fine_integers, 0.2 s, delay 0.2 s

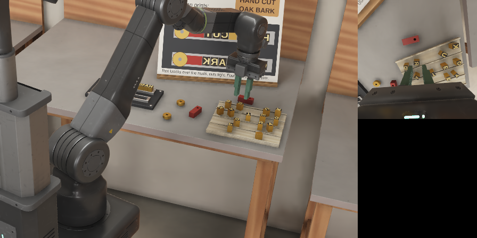R 648 -196 919, 0 1 -100, -6 -100 0, 24. Camera -921 -749 1800, 77 38 -52, 48 -88 7
64759,-19551,91904,-31349,999,47,2425

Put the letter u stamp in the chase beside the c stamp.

66740,-27686,90995,-30373,8162,-37,2425
